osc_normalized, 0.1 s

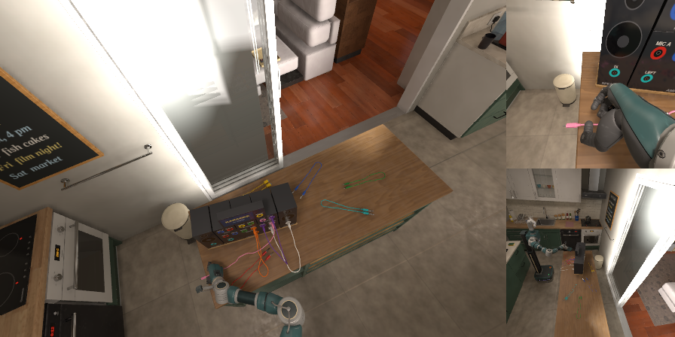R 674 -18 910, 19 52 -83, 94 -33 1, 13, tips 17 27 106, 17 66 108, 6 43 74, -10 40 66, -21 39 59. Base. Camera 350 -352 2213, 53 -9 -84, -39 -91 -14

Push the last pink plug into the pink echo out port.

[0.002, 0.017, -0.018, -0.026, 0.014, 0.030, 0.74, 0.000, 0.000, 0.000, 0.000, 0.000, 0.000, 0.000, 0.000, 0.000, 0.000, 0.000, 0.000, 0.000, 0.000, 0.000, 0.000, 0.000, 0.000]
